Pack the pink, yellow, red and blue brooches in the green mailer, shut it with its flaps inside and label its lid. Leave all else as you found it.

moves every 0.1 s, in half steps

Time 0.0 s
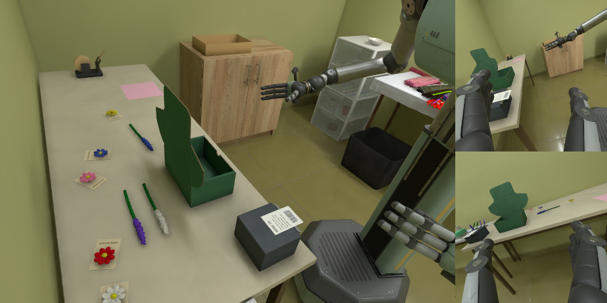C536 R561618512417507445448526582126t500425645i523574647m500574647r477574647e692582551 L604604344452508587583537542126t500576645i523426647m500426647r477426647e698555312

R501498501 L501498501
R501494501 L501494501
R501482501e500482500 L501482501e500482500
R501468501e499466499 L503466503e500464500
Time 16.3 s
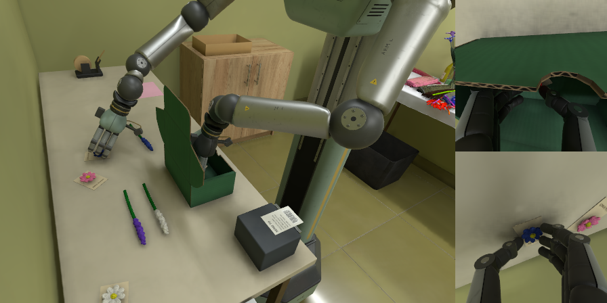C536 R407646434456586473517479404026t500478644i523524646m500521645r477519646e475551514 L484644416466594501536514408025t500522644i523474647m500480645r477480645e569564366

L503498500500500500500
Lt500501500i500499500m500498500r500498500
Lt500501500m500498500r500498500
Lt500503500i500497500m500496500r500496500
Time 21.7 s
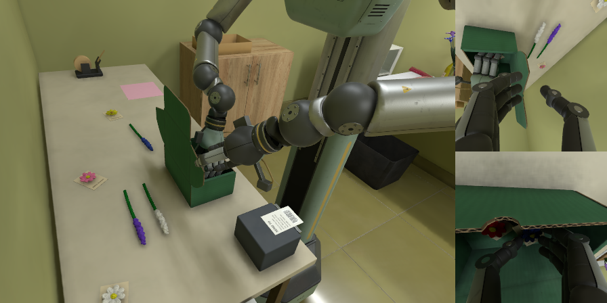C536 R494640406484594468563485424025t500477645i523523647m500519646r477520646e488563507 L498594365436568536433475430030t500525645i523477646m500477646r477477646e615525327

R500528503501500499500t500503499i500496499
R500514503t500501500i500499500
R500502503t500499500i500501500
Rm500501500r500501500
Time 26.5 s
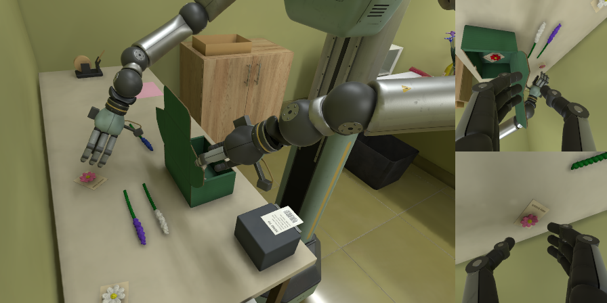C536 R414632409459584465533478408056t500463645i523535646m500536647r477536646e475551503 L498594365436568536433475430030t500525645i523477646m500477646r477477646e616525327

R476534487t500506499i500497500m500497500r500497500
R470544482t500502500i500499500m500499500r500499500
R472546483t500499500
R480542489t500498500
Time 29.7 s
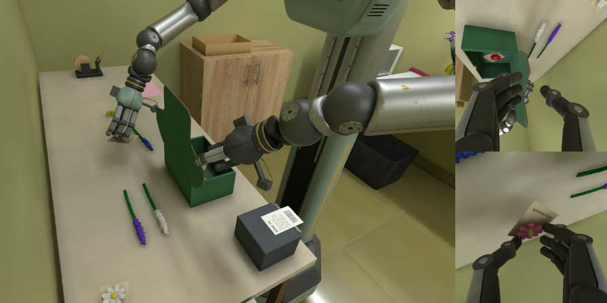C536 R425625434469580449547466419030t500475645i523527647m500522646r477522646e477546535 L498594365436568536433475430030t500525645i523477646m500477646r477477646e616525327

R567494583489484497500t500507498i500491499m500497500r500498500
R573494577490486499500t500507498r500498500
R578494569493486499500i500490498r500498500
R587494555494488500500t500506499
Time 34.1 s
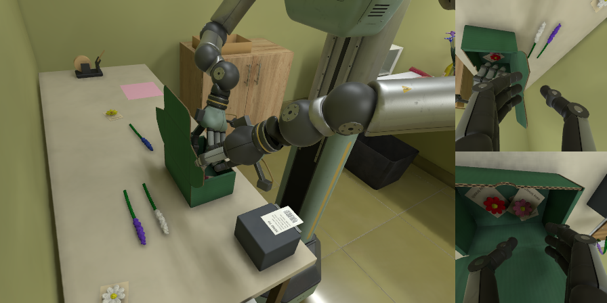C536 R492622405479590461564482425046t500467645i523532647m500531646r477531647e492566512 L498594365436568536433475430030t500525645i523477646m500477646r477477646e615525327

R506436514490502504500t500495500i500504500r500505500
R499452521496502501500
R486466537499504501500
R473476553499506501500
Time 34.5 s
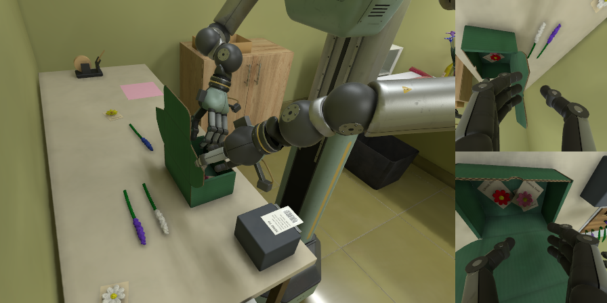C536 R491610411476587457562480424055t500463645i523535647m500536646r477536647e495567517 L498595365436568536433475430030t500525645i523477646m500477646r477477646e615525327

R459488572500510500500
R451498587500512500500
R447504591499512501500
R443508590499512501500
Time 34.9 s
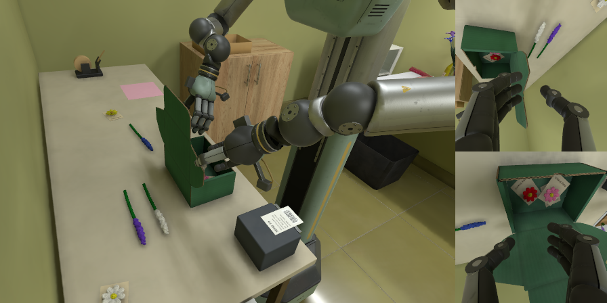C536 R480610430472587459555480419056t500463645i523536647m500536646r477536647e494562534 L498594365436568536433475430030t500525645i523477646m500477646r477477646e615525327

R443514587499512501500
R441516585499512501500
R438516585499512501500
R436516582499512501500
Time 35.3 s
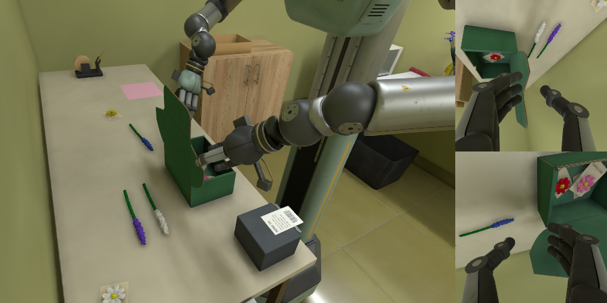C536 R466614448468586461548479415056t500463645i523536647m500536646r477536647e493550554 L498594365436568536433475430030t500525645i523477646m500477646r477477646e615525327

R434518581499514501500
R430518577499516501500
R428520573500516500500
R427520571500514500500
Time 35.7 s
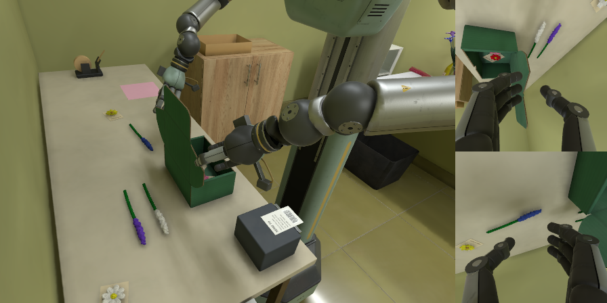C536 R450618465463586465538479410056t500463645i523536647m500536646r477536647e493539565 L498594365437568536433475430030t500525645i523477646m500477646r477477646e615525327

R427520568500516500500
R424518568500516500500e490472513
R423518567500516500500
R421520566501516501500
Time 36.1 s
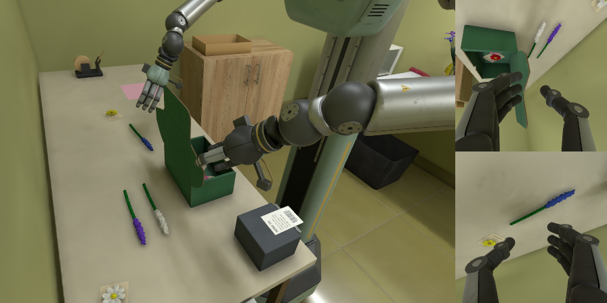C536 R433623480460586469527479406056t500463645i523536647m500536646r477536647e492533568 L498594365437568536433475430030t500525645i523477646m500477646r477477646e615525327

R423520564500516500500
R421518566500516500500
R424518563500516500500
R423520561500516500500
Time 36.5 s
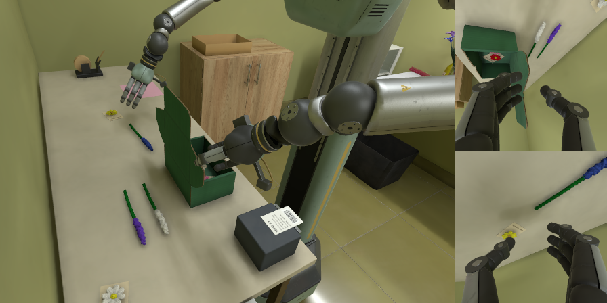C536 R415628494457586474515479403056t500463645i523536647m500536646r477536647e490533567 L498594365437569536433475430030t500525645i523477646m500477646r477477646e615525327

R425518559500516500500
R431516556501516501500
R451512541501512501500
R469506529500506500500
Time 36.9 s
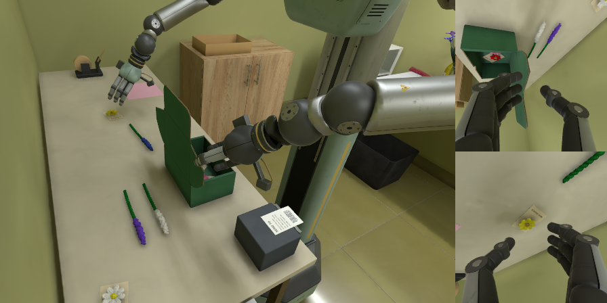C536 R401632505454586479505479402056t500463645i523536647m500536646r477536647e488535563 L498594365437569536433475430030t500525645i523477646m500477646r477477646e615525327

R487502513500502500500
R497498503
hold
hold
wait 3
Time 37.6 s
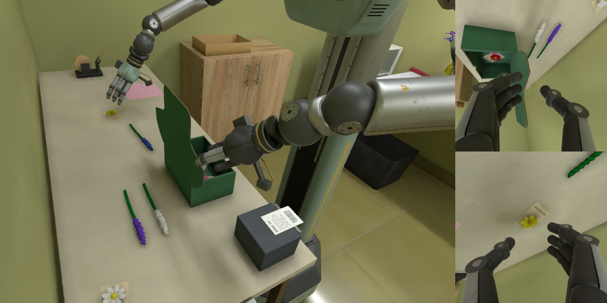C536 R400632506454586479505479402056t500463645i523536647m500536646r477536647e488536563 L498594365437569536433475430030t500525645i523477646m500477646r477477646e615525327

R504498499
hold
hold
hold
Re489490497
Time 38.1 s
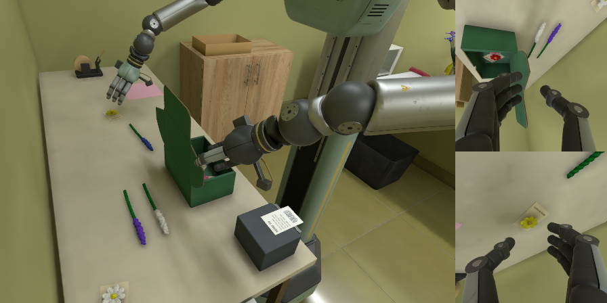C536 R400632505454586479505479402056t500463645i523536647m500536646r477536647e488536563 L498594365437569536433475430030t500525645i523477646m500477646r477477646e615525327

Re479476499
R500496500e476472499
Re477472497
Re479474496
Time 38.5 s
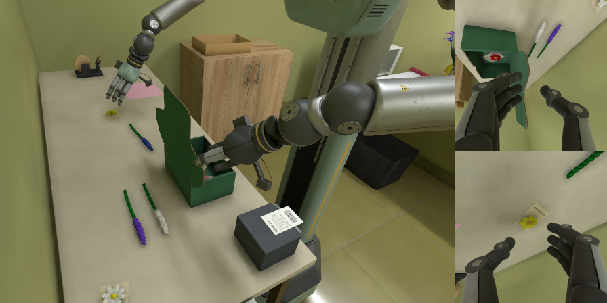C536 R400632505454586479505479402056t500463645i523536647m500536646r477536647e483530563 L498595365437569536433475430030t500525645i523477646m500477646r477477646e615525327

Re480476494
Re479476493
Re482478493
Re480478492
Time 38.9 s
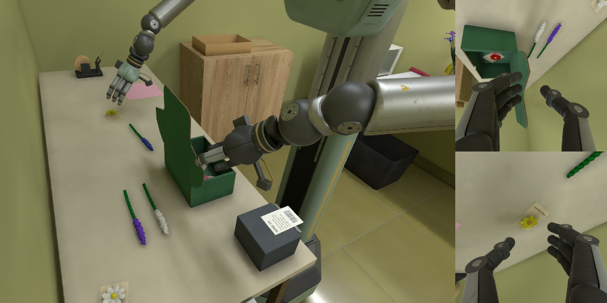C536 R400632505454586479505479402056t500463645i523536647m500536646r477536647e479524562 L498594365437569536433475430030t500525645i523477646m500477646r477477646e615525327

Re483480492
Re482480490
Re483482489
Re482480487
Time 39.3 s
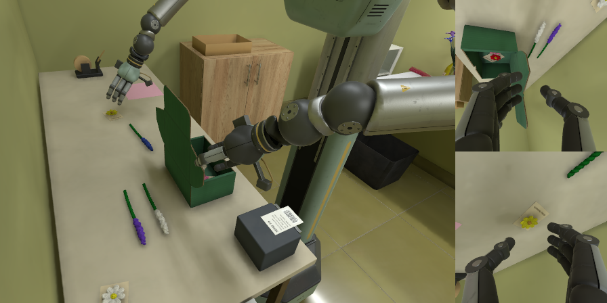C536 R400632505454586480505479402056t500463645i523536647m500536646r477536647e476519561 L498594365437569536433475430030t500525645i523477646m500477646r477477646e615525327

Re482480487
Re482480487
Re483482486
Re483484483
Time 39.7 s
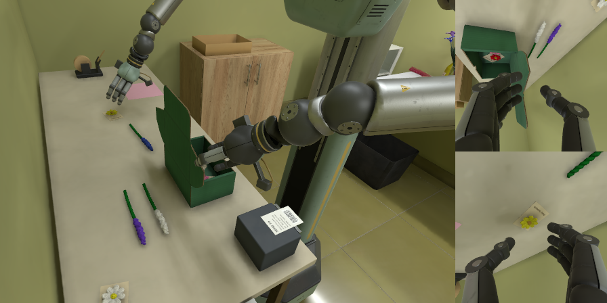C536 R400632505454586479505479402056t500463645i523536647m500536646r477536647e472515558 L498594365437569536433475430030t500525645i523477646m500477646r477477646e615525327

Re483484483
Re481482482
Re483484483
hold
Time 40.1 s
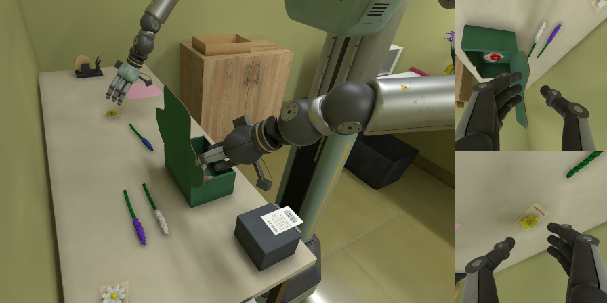C536 R400632505454587479505479402056t500463645i523536647m500536646r477536647e469511555 L498594365437569536433475430030t500525645i523477646m500477646r477477646e615525327

hold
hold
hold
hold
R487516496t500501500i500499500r500499500
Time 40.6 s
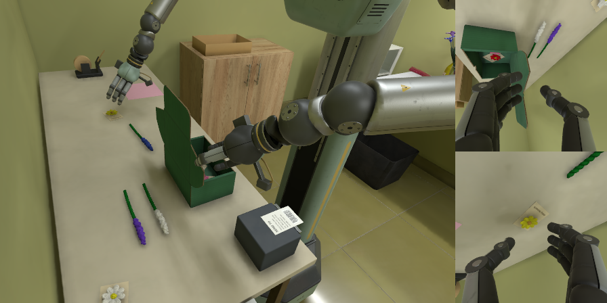C536 R400632506454587480505479402056t500463645i523536647m500536646r477536647e468510555 L498594365437569536433475430030t500525645i523477646m500477646r477477646e615525327

R473534493500502500500t500504500i500498500m500498501r500498500
R467546490t500501500i500499500m500499500r500499500
R469550492m500499500
R479544493
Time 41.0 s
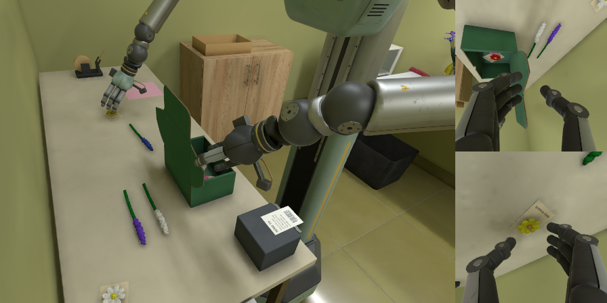C536 R393642504454587480504479402053t500464645i523535647m500535646r477535647e465518546 L498595365437569536433475430030t500525645i523477646m500477646r477477646e615525327

R487534496
R496516499
hold
hold
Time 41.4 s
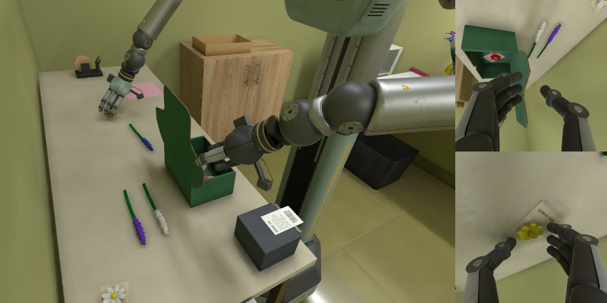C536 R391646503454587480504480402052t500465644i523535647m500535646r477535647e465522541 L498594365436568536433474430030t500525645i523477646m500477646r477477646e615525327

Rt500498501
Rt500501501i500498500m500499500r500498500
Rt500505500i500495500m500495500r500495500
R503500500t500508500i500491500m500492500r500491500
Rt500511500i500489500m500489500r500489500
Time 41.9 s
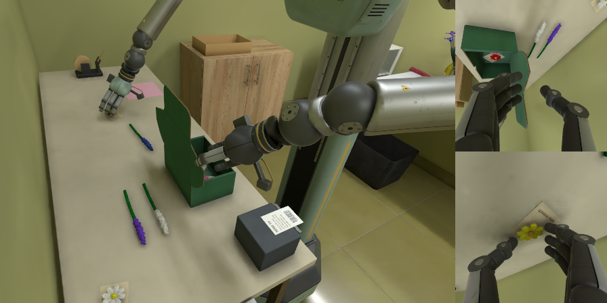C536 R391646503454587481504480402043t500469645i523529647m500530646r477529647e465522541 L498594365437568536433475430030t500525645i523477646m500477646r477477646e615525327

Rt500508500i500493500m500492500r500493500
Rt500502500i500499500m500501500r500500499
Rt500504498i500497498m500501499r500501499
R504500501t500506498i500495498m500501499r500500499
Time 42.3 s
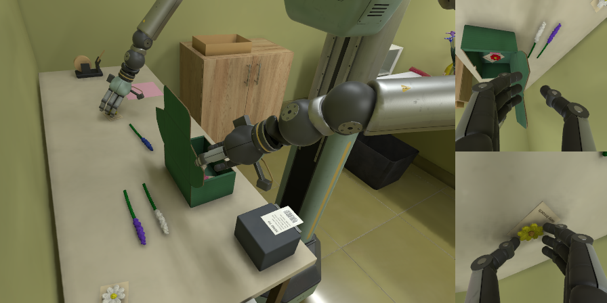C536 R391646503454587480504480402037t500472645i523529647m500526646r477526646e465522541 L498594365437568536433475430030t500525645i523477646m500477646r477477646e615525327

Rt500505499i500496499
Rt500505499i500494499m500498500r500498500
Rt500506499i500493499r500498500
R503496500t500502499i500494499m500500501r500500501
R501490499t500502500
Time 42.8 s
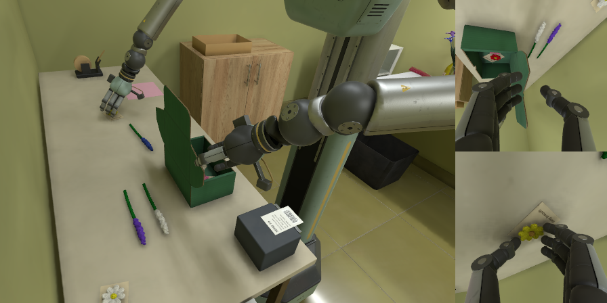C536 R392646503454587480504480402035t500473644i523528646m500525646r477524646e465522542 L498594365437568536433475430030t500525645i523477646m500477646r477477646e615525327

R500472500
R503454500e496466518
R513448496500498500500m500499500r500499500e497460523
R523450486
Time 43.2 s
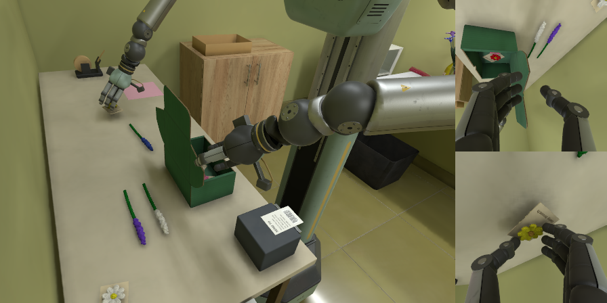C536 R393637502454587480505480402035t500472645i523527646m500525646r477525647e465516546 L498594365437568536433475430030t500525645i523477646m500477646r477477646e615525327

R541454476500494500500
R559456463500492500500
R573462454500490500500t500504499i500496500
R583468444499488501500
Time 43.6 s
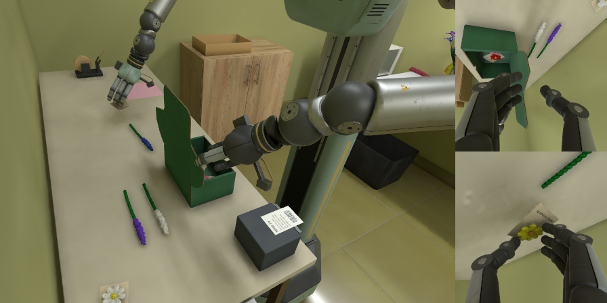C536 R406628493455586477511479403035t500473645i523527647m500525646r477524647e467510554 L498594365437568536433475430030t500525645i523477646m500477646r477477646e615525327

R587476443499488501500
R589482441500488500500i500495499m500499500r500499500e500494503
R589486441500490500500e494496494
R587486440500490500500e494502492
